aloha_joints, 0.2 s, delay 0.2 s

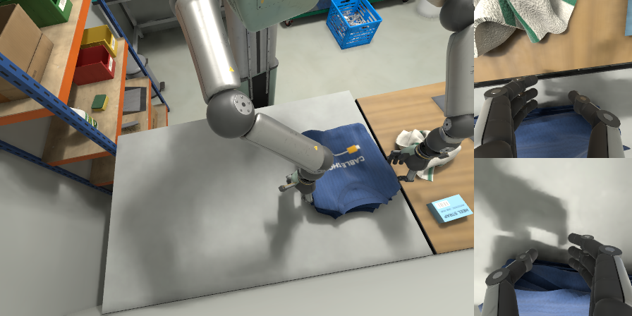R joints 74 14 -124 73 -50 -5 -26, 508 -107 850, 0 0 -100, -100 2 0, 49, tips 0 -34 145, 23 33 147, 0 33 147, -23 33 147. L joints 70 24 -113 49 -53 6 -86, 605 274 857, 0 -1 -100, 89 -46 1, 49, tips 0 34 145, 23 -33 147, 0 -33 147, -23 -33 147. Torso joints 941. Base. Camera 670 -359 1709, -42 9 -90, 41 91 -10
[1.222, 0.410, -1.981, 0.853, -0.934, 0.097, -1.505, 0.39, 0.000, 0.034, 0.145, 0.023, -0.033, 0.147, 0.000, -0.033, 0.147, -0.023, -0.033, 0.147, 1.293, 0.241, -2.156, 1.277, -0.876, -0.091, -0.459, 0.39, 0.000, -0.034, 0.145, 0.023, 0.033, 0.147, 0.000, 0.033, 0.147, -0.023, 0.033, 0.147, 0.941, 0.000, 0.000, 0.000]

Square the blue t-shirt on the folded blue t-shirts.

[1.221, 0.406, -1.971, 0.877, -0.940, 0.078, -1.479, 0.40, 0.000, 0.034, 0.145, 0.023, -0.033, 0.147, 0.000, -0.033, 0.147, -0.023, -0.033, 0.147, 1.285, 0.214, -2.151, 1.248, -0.882, -0.085, -0.457, 0.40, 0.000, -0.035, 0.145, 0.023, 0.033, 0.147, 0.000, 0.033, 0.147, -0.023, 0.033, 0.147, 0.941, 0.000, 0.000, 0.000]
